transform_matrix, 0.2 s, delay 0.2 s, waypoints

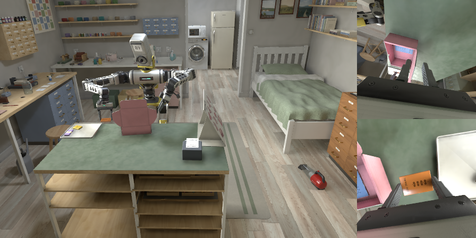R 488 -283 915, 24 1 -97, 4 -100 1, 74. L 566 133 1021, 2 -50 -87, 99 10 -3, 30. Base. Camera 2217 257 1704, -91 0 -42, 2 100 -3
right matrix: 0.969 0.043 0.242 0.488 0.043 -0.999 0.005 -0.283 0.242 0.005 -0.970 0.915; gripper: 0.074
left matrix: -0.101 0.995 0.025 0.566 0.863 0.100 -0.496 0.133 -0.496 -0.029 -0.868 1.021; gripper: 0.030
base: 0.000 0.000 0.000

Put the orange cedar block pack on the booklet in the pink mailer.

right matrix: 0.967 0.067 0.247 0.503 0.063 -0.998 0.021 -0.188 0.248 -0.004 -0.969 0.925; gripper: 0.071
left matrix: -0.101 0.995 0.025 0.566 0.862 0.100 -0.497 0.133 -0.497 -0.029 -0.868 1.021
